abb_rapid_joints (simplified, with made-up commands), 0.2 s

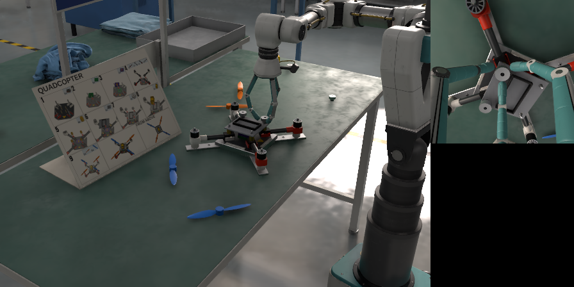R joints 90 8 -87 116 87 -95 12, 419 142 90, 0 0 -100, -10 100 0, 31, tips 0 -22 200, 19 11 200, -19 11 200. Torso joints 298. Base. Camera -512 1300 817, 62 -62 -49, -71 -71 0
MoveAbsJ [89.9,8.0,-86.8,116.0,86.6,-94.6,12.1], v10, fine, tool0;
g_MoveTo 30.9;
Set_thumb [0.0,-21.8,199.8];
Set_index [19.0,10.6,199.7];
Set_middle [-18.8,11.2,199.7];
Set_torso [297.8];
Set_base [0.0,0.0,0.0];

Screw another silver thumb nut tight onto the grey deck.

MoveAbsJ [90.5,8.3,-87.5,116.0,86.9,-93.5,-25.5], v20, fine, tool0;
g_MoveTo 31.0;
Set_thumb [0.0,-21.4,199.8];
Set_index [19.2,10.7,199.8];
Set_middle [-19.0,11.2,199.7];
Set_torso [298.7];
